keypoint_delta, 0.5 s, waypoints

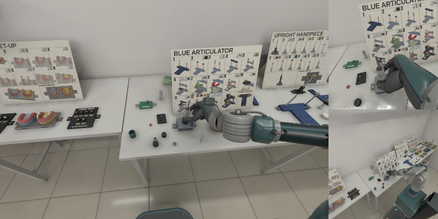R 97 434 347, -65 73 22, 33 0 95, 16, tips 15 24 124, 15 68 125, 6 43 73, -10 40 65, -21 39 59. Base. Head -6 49. Camera 518, 0 75 66, 100 0 0

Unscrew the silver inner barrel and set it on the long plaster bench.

R500500500505500515494500484t506546476i508455475m500500495r500501495l501501497 B500500500 E504501
